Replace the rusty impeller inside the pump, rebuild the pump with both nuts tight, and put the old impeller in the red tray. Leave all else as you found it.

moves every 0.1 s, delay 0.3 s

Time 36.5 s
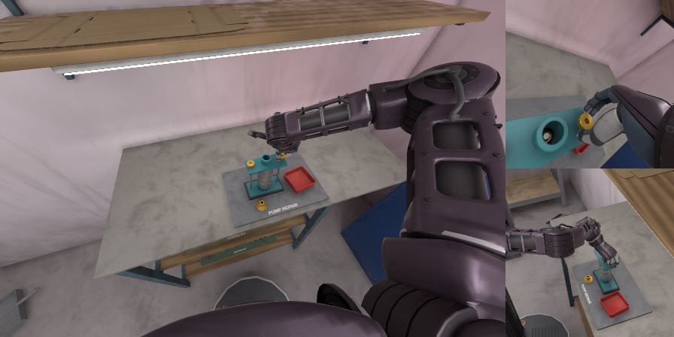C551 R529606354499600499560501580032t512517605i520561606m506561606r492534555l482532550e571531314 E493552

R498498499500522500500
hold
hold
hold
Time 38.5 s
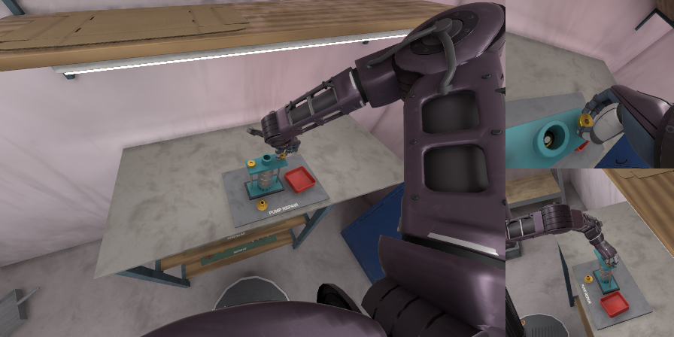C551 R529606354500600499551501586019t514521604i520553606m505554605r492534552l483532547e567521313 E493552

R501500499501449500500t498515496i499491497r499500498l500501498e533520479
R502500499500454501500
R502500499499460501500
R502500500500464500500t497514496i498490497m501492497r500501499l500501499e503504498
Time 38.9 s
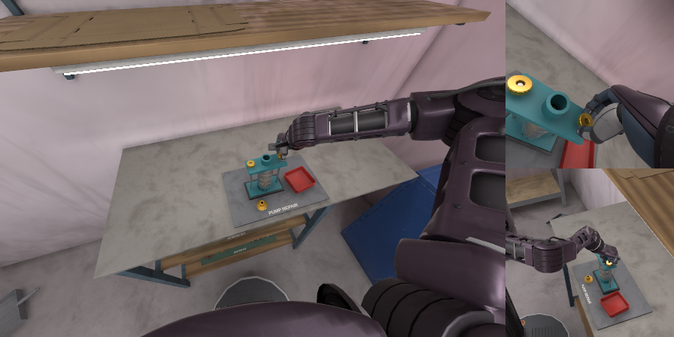C551 R528606354501600499476501597019t514522605i520554605m504554605r492534550l483532545e590535304 E493552

R501500501500464500500e504521500
R501500501500463501500e504534501
R501499500499465502500
R501499500499478501500
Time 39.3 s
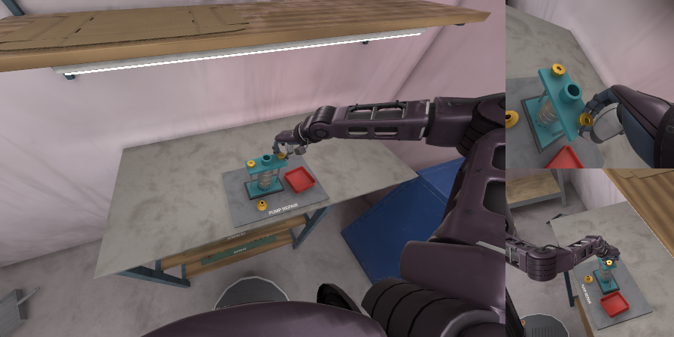C551 R529606354501600499425501566019t514523605i520554605m505555605r491534548l482534544e595537301 E493552

Rt497513496r500501499l500501500
R501499500500499500500
hold
hold
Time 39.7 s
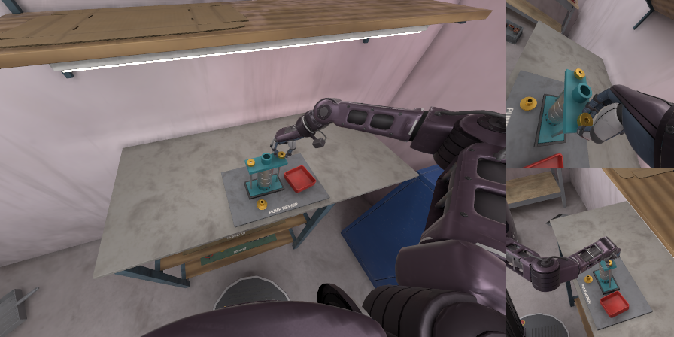C551 R529604354500600500404500527020t513523605i520554606m506555606r492535548l482534543e595546302 E493552

R501500501t498510497i499493498m499493498
R501500501499504500500t499503499i500498499m500498499
R501500501499517499500t500499500i500501500m500501500e503488496
R501500501499531499500t500497500i499503500m500503500
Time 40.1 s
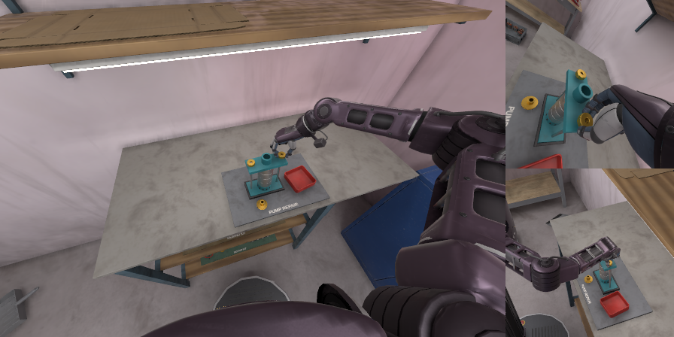C551 R529604354500600500403500525020t513523604i520554606m506555606r492536547l482535543e595546303 E493552

R501500500500538500500t500494500i499506500m500505500
R500500499500538500500t500495500i499505499m500505499r500498502l500500502e499477497
R499499499500536500500t500498500m500503499r500499505l500499503
R498499499500538500500i500501500r500499504l501498505
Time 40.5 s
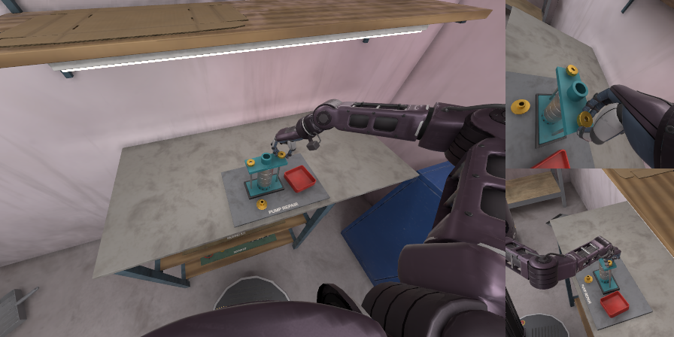C551 R529604354501600499415501552025t513520604i521558606m506558606r492536547l482535543e596542301 E493552

R498499500500545500500l500499503
R498499501501552500500i500499500m500499500r500500502l500500502
R498499501501555500500l500500501e474501521
R498500500500555499500r500500502l500500501e461488525
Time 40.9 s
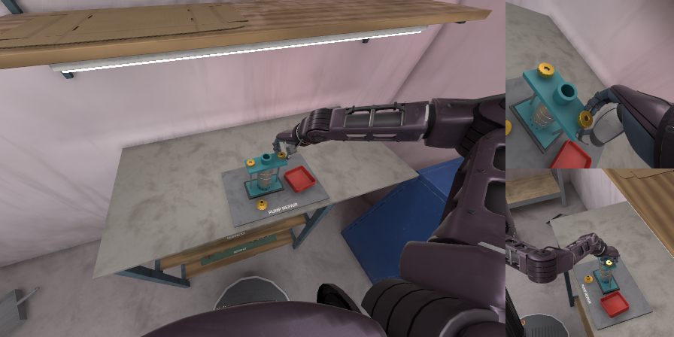C551 R529605354500600499454501589032t513517604i520562605m506562605r492534551l482533547e595537301 E493552

R498500499500555499500r500500502l500500501e448473525
R499499499500555499500e440465521
R500499499500555499500r500500502l501499501e436465515
R500498499500555498500l501499501e435469509
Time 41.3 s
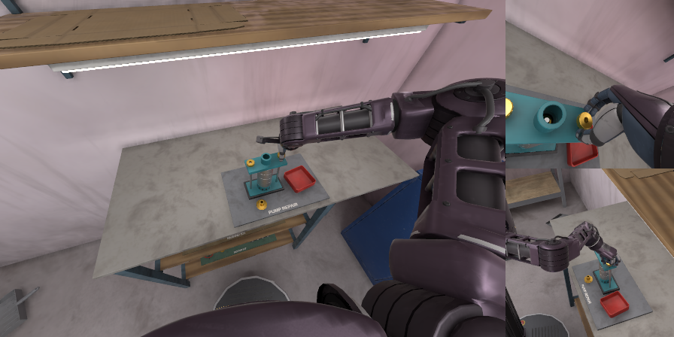C551 R529605354499600499529501596031t513517604i520561605m506561605r492534553l482533548e584536309 E493552

R500498499500555498500e437478505
R499498500500549499500e450489503
R498498500500529500500
hold
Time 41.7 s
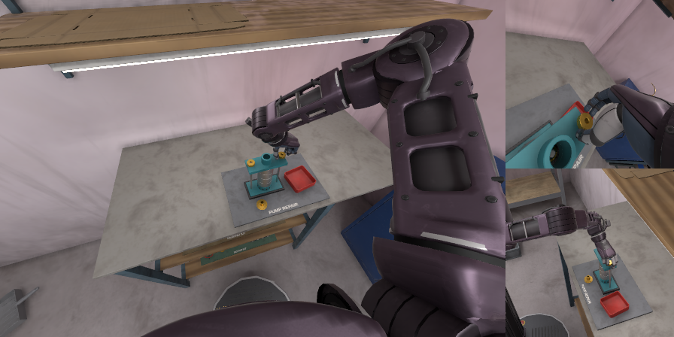C551 R529605354500600499588500548031t513517604i520561605m506561605r492534555l482533550e559523316 E493552

R500500498500501500500
hold
R498499499
Rt500505500i500496500m500496500
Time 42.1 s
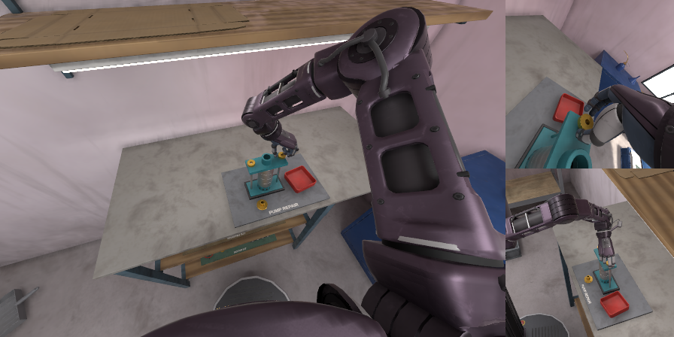C551 R529605354500600499599500514031t513517604i520561605m506561605r492534556l482533550e547520316 E493552

hold
Ri500496500m500496500
Rt500499500i500496500m500496500
R500499498500499500500i500496500m500496500
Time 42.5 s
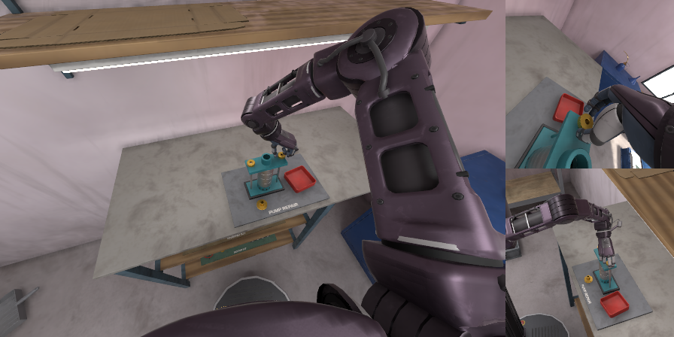C551 R529605354500600499599500514027t513519604i520559605m506559605r492534556l482533550e547520316 E493552

Ri500496500m500501500
Ri500496500
R499499499501499500500i500495500
R499499499501493500500t500504500i500499500m500498500
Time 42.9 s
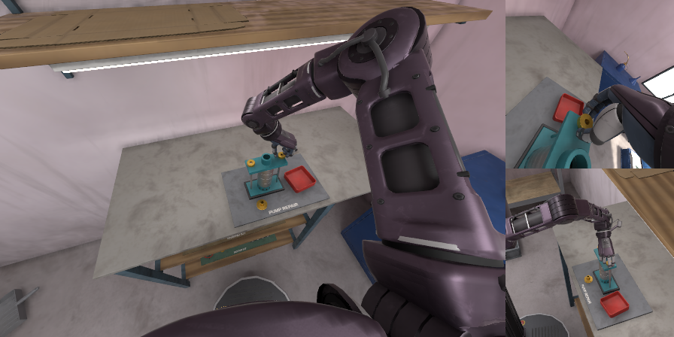C551 R529605354500600499599500515024t513518605i520554605m506555605r492534556l482533550e547520316 E493552

R499499499500474500500t500509498i499498499m499496499r500500498l500501499
R499500498500456500500l500500498
R500499498500447500500t500509498i499496499m500496499r500500497e535492491
R500499497499445500500t499509498i499494498m500496499l501500498e553508492
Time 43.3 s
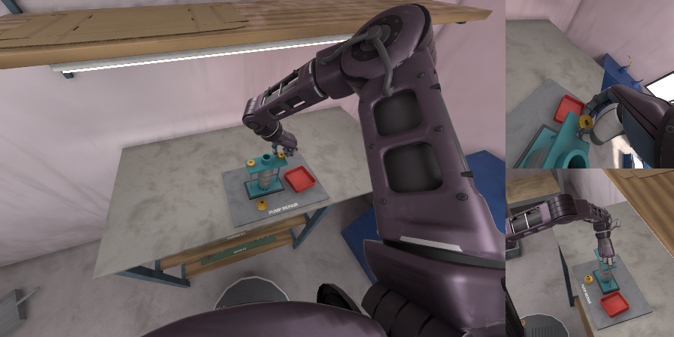C551 R529605354500600500597500523023t513519605i520552606m506556605r492534555l482533550e547520316 E493552

R500500498499445501500t498510498i499493498m500495499r500500498l501500498e567524490
R500500498500446501500t498511497i499492497r500500498e572535485
R500499498501446501500t498513497m500494498r500500498l500500498e567541480
R501500498500445501500t498515496i499491497r500500498e558538476
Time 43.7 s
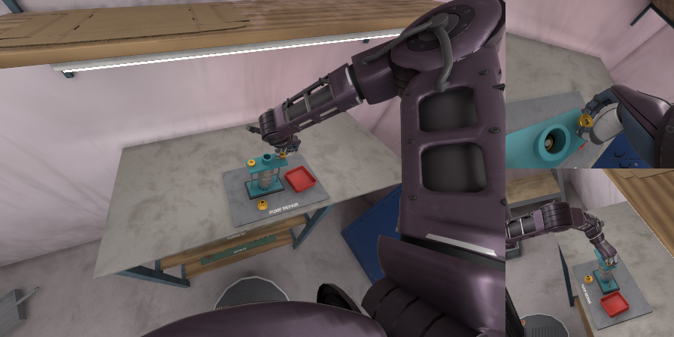C551 R529604354501600499556501583020t515521604i520553606m505555605r492534552l483533547e562518313 E493552

R502500498500446500500t497515496m500493497r500500498l500500498e545531476
R502500498500448500500t497514496r500500498l500501498
R502500499500455501500r500501498
R502500500500462501500
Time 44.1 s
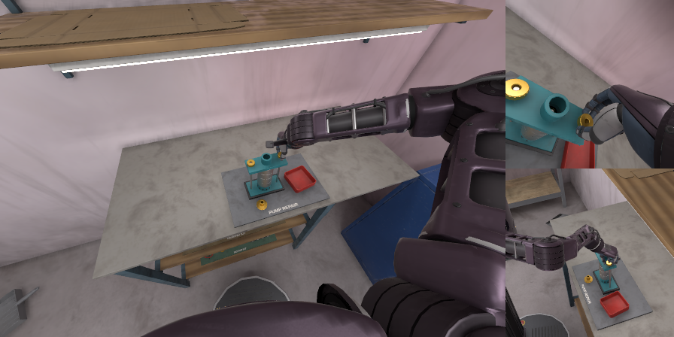C551 R528604354500600498482502598019t515522604i521553605m505554605r492534550l482533545e587532306 E493552

R502500500501465501500e506512497
R502500501501464500500e507529499
R503500501500462501500t496513496r499501499l500501499
R502499501499467501500
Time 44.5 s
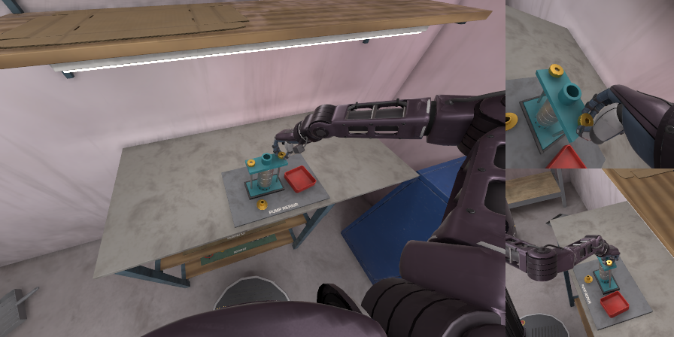C551 R529605354501600499428501569019t515522604i521553605m505555605r492535548l482534544e595535301 E493552

R501499501500481501500
hold
hold
R501500501500500500500
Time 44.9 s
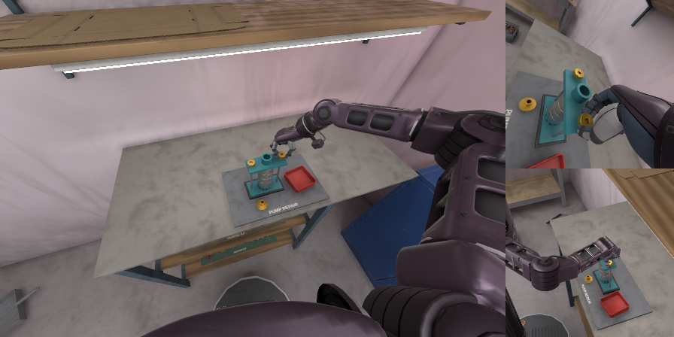C551 R529605354500600499404500528019t514522604i521553605m506555605r491535547l482535543e595545302 E493552

hold
hold
Rt498507498i498494498m500495498
R501500502500504499500t500501500i500499500m500499500
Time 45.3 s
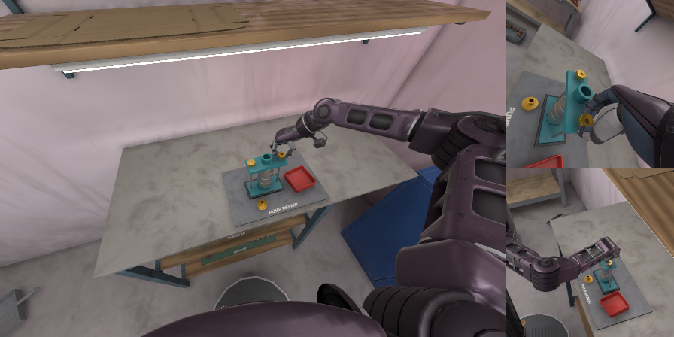C551 R529605354500600500403500526019t514522604i521553605m506555605r491535547l482535543e595546303 E493552

R502500502500517499500t500498500i500502500m500502500
R502500501500532499500t500496500i500503500m500504500
R501500500500538500500t499496500i500503500m500504500
R499499499500539500500t500498500m500503500e498478498
R498499498500538500500i500500499
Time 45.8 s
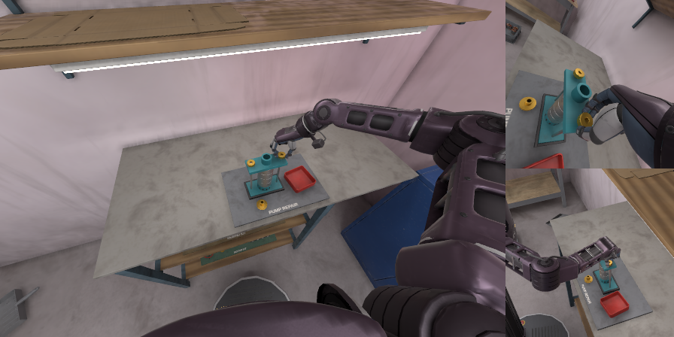C551 R529605354501600500406501535022t514521604i521556606m506557605r491535547l482535543e596545302 E493552

R498499499500541500500
R498499500500547500500
R499499501501552500500
R499499500501555500500t499500500i499503500r500500501l500500501e471497522
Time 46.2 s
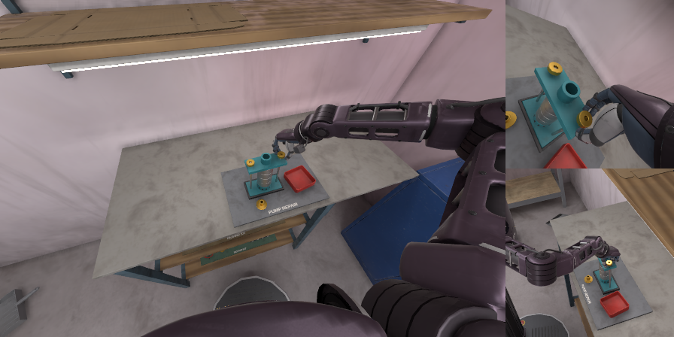C551 R529604354501600499438501578029t514518604i521559606m506561605r491535547l482535543e595537301 E493552

R498500500500555500500r500500503l500499503e459481525
R498500499500554499500i499502500r500499503e445468525
R498499499500555498500r500499506l501499504e439462520
R499499499500555498500r500499504l500500503e435465514
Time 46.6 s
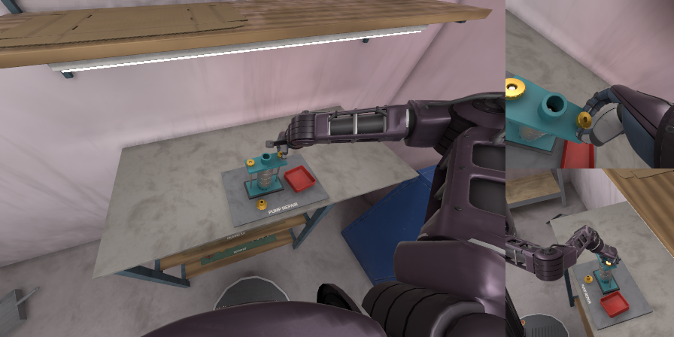C551 R529604354500600499504501600029t514518604i521559605m506561605r491535547l482535543e588538307 E493552

R500498499500555499500r500500504e435472509
R500498499500555499500l500500501e439479504
R499498499500545500500l500500501e451487501
R498498500500525500500r500500501
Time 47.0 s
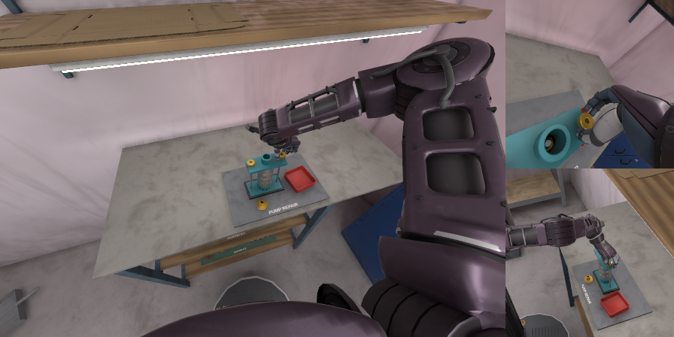C551 R529605354500600499573500568031t513518604i520561605m506561605r491534553l482534547e564525315 E493552

R499499499500508500500
hold
hold
Rt500504500i500496500m500495500l501499501
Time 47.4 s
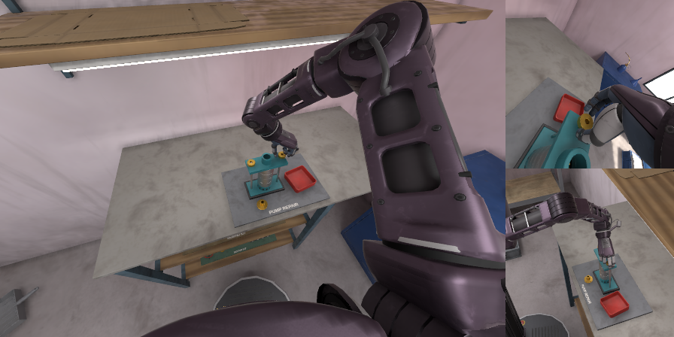C551 R529604354500600500599500515031t513518604i520561605m506561605r491534555l481534549e546519316 E493552

hold
R499499499500499500500t500499500i500496500m500495500
Ri500496500m500495500
Ri500496500m500495500
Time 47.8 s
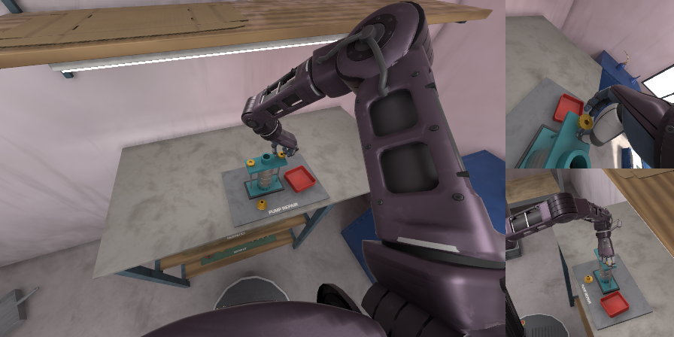C551 R529604354500600500599500514029t513518604i520561605m506560605r491534555l482534549e546519316 E493552

R499499499500496500500i500496500m500500499
R498499499500478500500i500496500
R498499499500458500500i500496500e516484492
R499499498500448500500t500501500i499500500e534491492
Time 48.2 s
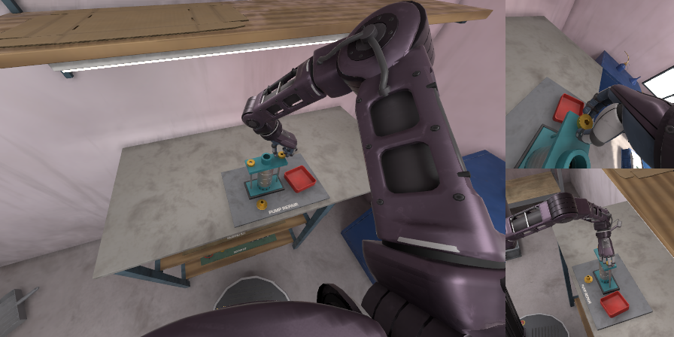C551 R529604354500600499599500515025t513517604i520555605m506554606r491534556l482533550e546519316 E493552

R499499497500446501500t500507499i499499499m499497499r500500499e556508493
R499500498500446501500t500513498i499495498m499494499r500500497l500500498e570525492
R499500499500446501500t501515497i499492498m499493498e572535487
R498500499500447501500t500513497i499491497m500494498l501500498e568541481
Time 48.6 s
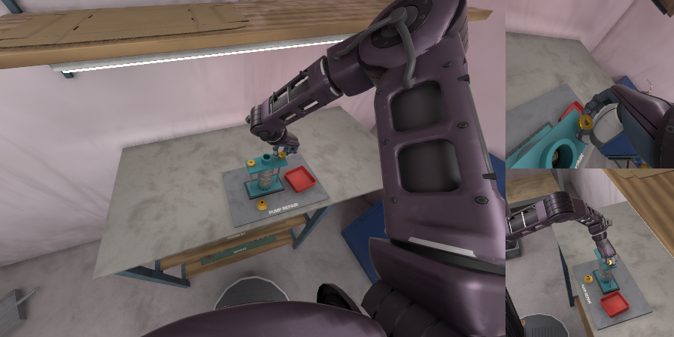C551 R530604354501600499580500560024t513517604i520553605m506555605r491534556l482533550e553516314 E493552

R498500499500446501500t500513497i499490497m500494498r500500498l501501498e561541476
R500500499501446500500r500500498e545529476
R500500498500447500500r500500498l500500498
R499500498500454501500i498490497r500500498l500500498
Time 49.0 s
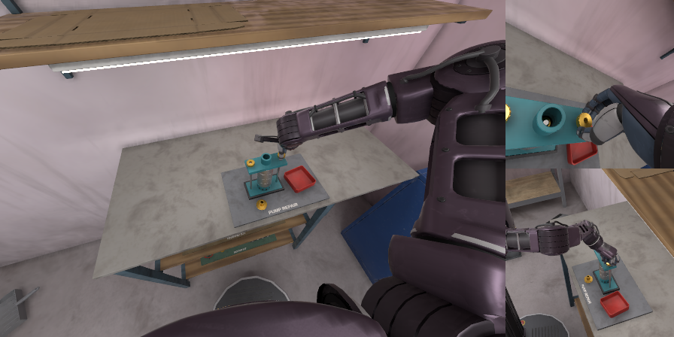C551 R529604354500600498515502599020t513521604i520554605m505553605r492534553l482533548e581528309 E493552

R500500498500461501500
R501500499500465501500m500493498r500500498l500500498e506510497
R500500499499465500500e506526500
R501500499499463500500e504534502
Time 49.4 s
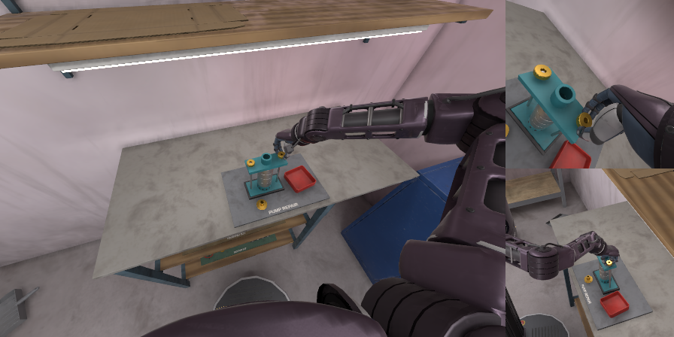C551 R529604354501600499444501583020t513521604i521554605m505553605r492534551l482534545e594534301 E493552

R500500499499464501500i498489497m500493497r500501499l500501499
R500500498499478502500
R500500498499492501500
hold
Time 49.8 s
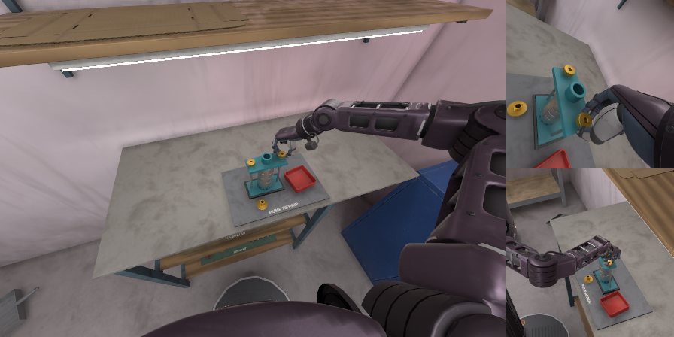C551 R529603354501600500410501544020t514522604i520555606m505553605r492534549l482534544e596542301 E493552

Rt498512497r500501499l500501500
Rt499508498i499492498m500495498
Rt500502499i500498499m500498499r499500500l500499500
R501500499499505500500t500499500i500501500m500501500r500499501l500499500
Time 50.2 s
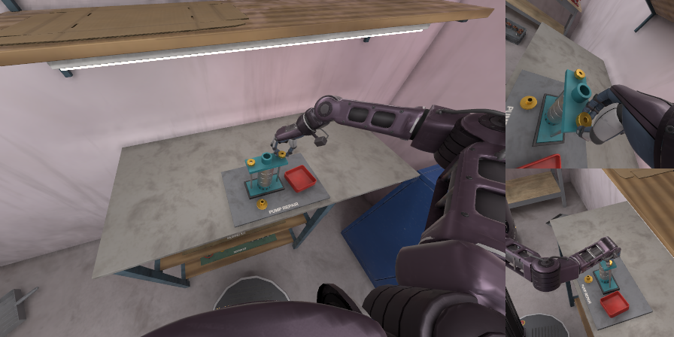C551 R529603354500600500403500526020t514522604i520555606m505554605r492535548l482535543e595545302 E493552

R501501499499518499500t500497500i500503500m500503500
R500501499499532499500t500495500i499504500m500504500e505482494
R499500498499538500500t500497500e501475496
R498499498500538500500
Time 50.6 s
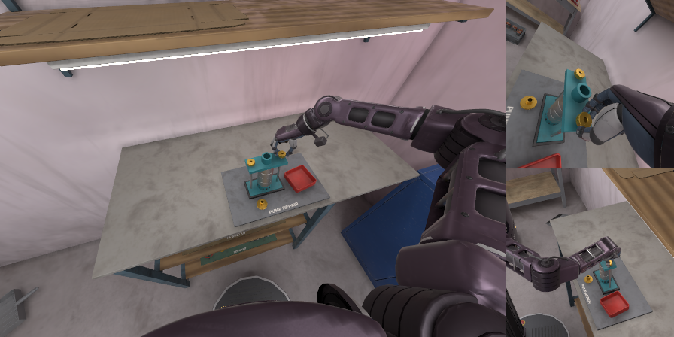C551 R529603354500600500404500527022t514521604i521557606m505555605r491535548l481534543e595545302 E493552

R498500498500538500500i500502500m500502500
R498499500500541500500r500500502l501499502e495497504
R499499501500547500500i500501500r500499503l501499504
R499499501501552499500t499500501m500501500
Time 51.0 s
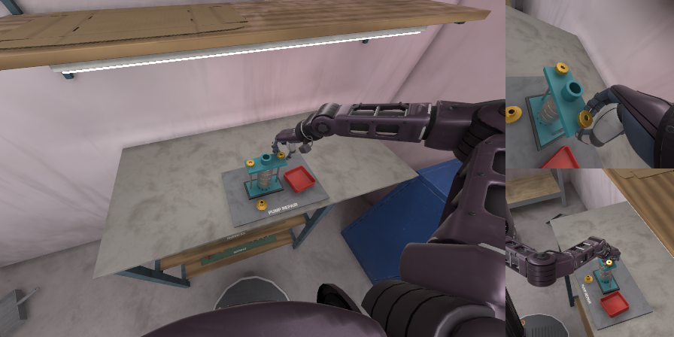C551 R529605354501600499428501569030t514518604i520561606m505559605r492534548l481534543e595538301 E493552

R498499500501555499500i500499500r500501504e472499522
R498499500501555500500t499500500i500499499r500501503l500500501e459485525
R498499500500555500500r500500503l500500501e448471524
R499499499500555499500l500500501e439465520
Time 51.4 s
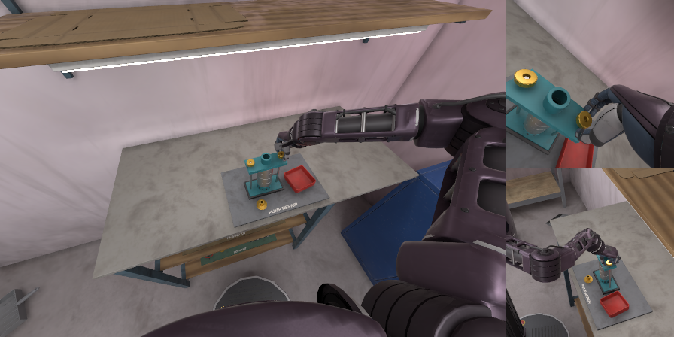C551 R529604354500600499484501599032t514517604i520562606m505561605r492534551l482533546e591538304 E493552

R499499499500555498500l500500501e435466514
R500499499500555498500r500500501l500500501e435472509
R500499499500556499500l500500501e438479505
R499498499500545500500l500500501e457490502
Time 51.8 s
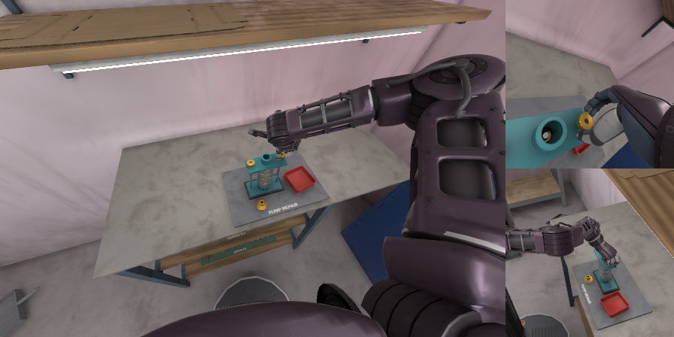C551 R529605354499600499559501581031t513517604i520561605m505561605r492534554l482533548e571529314 E493552

R498498500500525500500l501500502
hold
Rl500500501
R499499498
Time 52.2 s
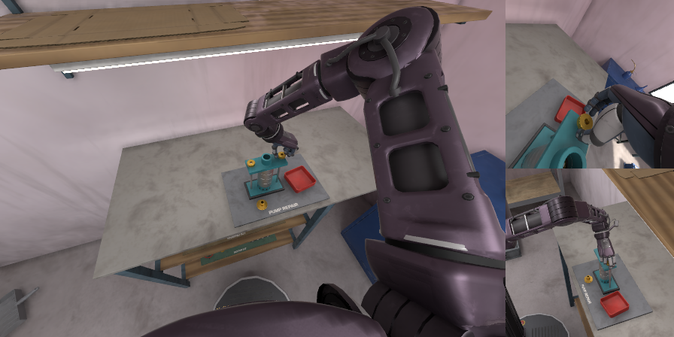C551 R530604354500600500598500520031t513517604i520561605m505561605r492534555l482533549e549520316 E493552

Rt500505500i500496500m500495500
hold
R499499499500499500500i500496500m500494500
Rt500499500i500496500m500494500
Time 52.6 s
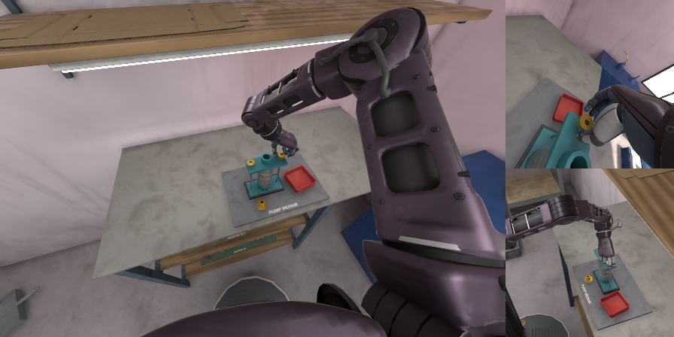C551 R529604354500600499599500513031t513517604i520561605m505561605r492534555l482533550e547521316 E493552

Ri500496500m500494500
R499499499501499500500i500496500m500500499
R499499499500489500500i500496500
R499499499500469500500i500496500
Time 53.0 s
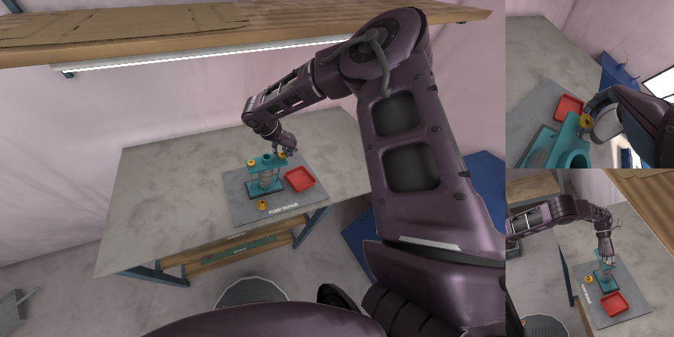C551 R529604354500600499599500514024t513519605i520556605m505555606r492534555l482533550e547520316 E493552

R499499498500454500500t500506499i500499499m500496499e520484491
R499499497500447501500t500511498i499498499m500494499r500500498l500500498e537493491
R499500497499446501500t501515496i499496498m500492498l501500498e557512492
R499500498500445501500t500514496i499493498r500500497l501500498e570529490
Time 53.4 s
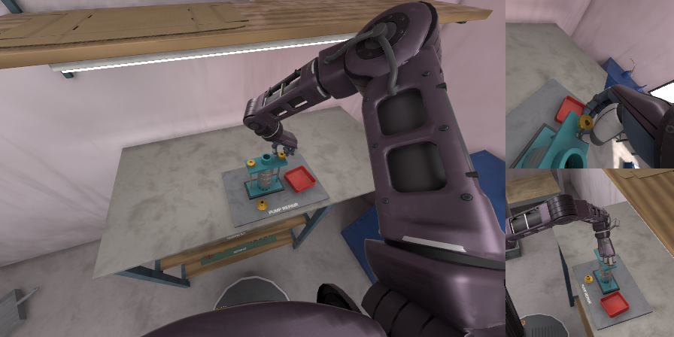C551 R529604355500600499594500533023t513518605i520552605m505555605r492534555l482533550e550519315 E493552

R499500498500446501500t499513497i499492498m499491497l501500498e573537484
R500500498500446501500t498513497r500500498e566543479
R500500499500447501500r500500498l500500498e554536476
R501500498501447500500r500500498l500500498e540526477
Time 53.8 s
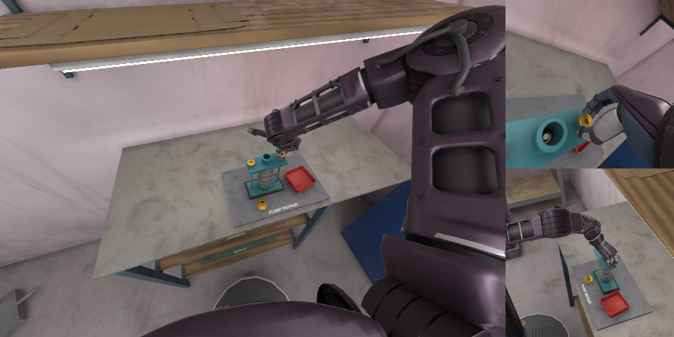C551 R529604354500600499544501590020t515521604i520554605m506554605r492534553l482533548e570521312 E493552

R501500498500450500500
R502500498500456501500t497513496i499492497r500500498l500500498
R502500499500462501500e506504495
R502500500500464501500e506519498
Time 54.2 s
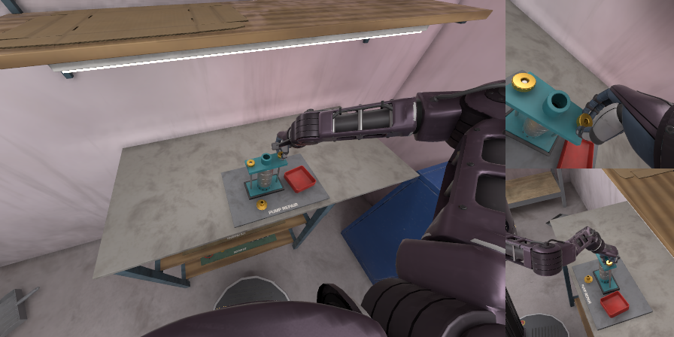C551 R528604354501600499469501595020t515521604i520553605m505554606r492534551l482533546e592535303 E493552

R502500500499462500500t497512497m500491496r499501498l500501499e505532501
R502500500499461501500
R501500500499471501500
hold
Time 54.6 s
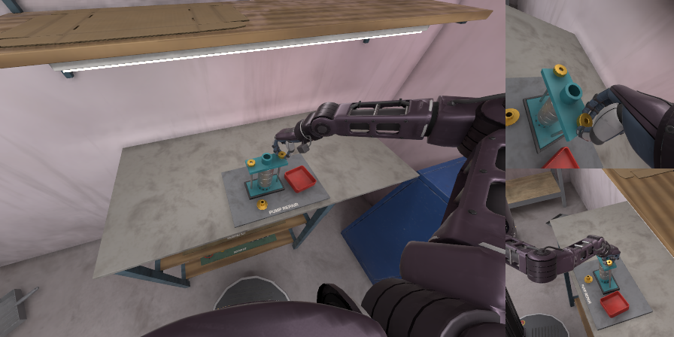C551 R529604354501600500421501562020t514521604i520554605m505554606r492534549l482533544e596538301 E493552

R501500500499497501500
hold
hold
Rt496511497i499492498r500501500
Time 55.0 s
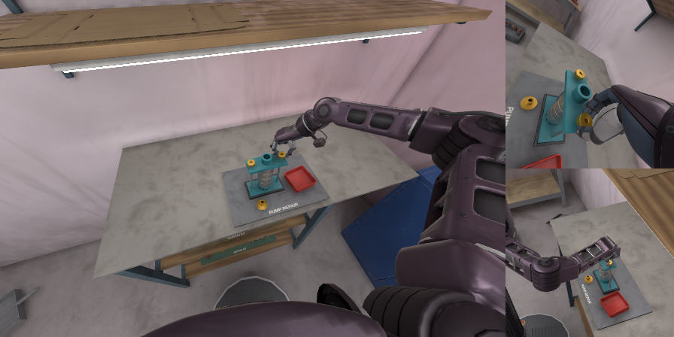C551 R529604354500600500403500526020t514521604i520554605m505554605r491535548l482534543e595546302 E493552

R501500500499504499500t498505499i499497499m500496499
R502500500499518499500t500499500i500501500m500501500r500499500
R502500500500532499500t500497500i500503500m500502500r500499500
R501500500500539500500t500495500i500504500m500504500e504481494
